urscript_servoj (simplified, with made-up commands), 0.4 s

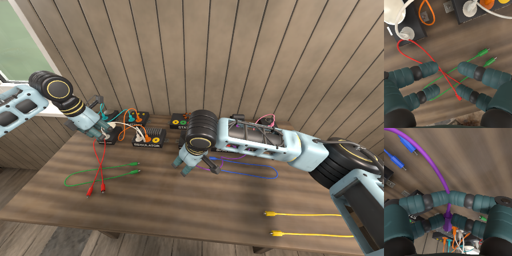R joints 78 18 -79 109 67 -91 -54, 426 40 98, 26 15 -95, -77 63 -10, 0, tips 19 -4 106, 19 6 106, -19 11 106, -19 -11 106. L joints 80 76 -70 102 89 -90 95, 486 379 139, 17 -7 -98, -34 -94 0, 22, tips 19 19 109, 19 -19 109, -19 -19 109, -19 19 109. Torso joints 641. Base. Camera 137 9 527, 73 6 -68, 8 -100 0
right: servoj([1.3674, 0.3185, -1.3854, 1.9052, 1.1673, -1.5806, -0.9375])
right: rq_move(255)
right: set_thumb([0.019, -0.004, 0.106])
right: set_index([0.019, 0.006, 0.106])
right: set_middle([-0.019, 0.011, 0.106])
right: set_ring([-0.019, -0.011, 0.106])
left: servoj([1.3964, 1.3209, -1.2250, 1.7745, 1.5488, -1.5680, 1.6638])
left: rq_move(205)
left: set_thumb([0.019, 0.019, 0.109])
left: set_index([0.019, -0.019, 0.109])
left: set_middle([-0.019, -0.019, 0.109])
left: set_ring([-0.019, 0.019, 0.109])
set_torso([0.641])
set_base([0.000, 0.000, 0.0000])

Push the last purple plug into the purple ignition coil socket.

right: servoj([1.2266, 0.4800, -1.2681, 1.9924, 0.9557, -1.4727, -0.3112])
right: rq_move(254)
right: set_thumb([0.019, 0.009, 0.093])
right: set_index([0.019, -0.013, 0.086])
right: set_middle([-0.019, -0.009, 0.087])
right: set_ring([-0.019, 0.009, 0.087])
left: set_thumb([0.019, 0.018, 0.109])
left: set_index([0.019, -0.020, 0.109])
left: set_ring([-0.019, 0.020, 0.109])
set_base([0.000, 0.000, 0.0002])
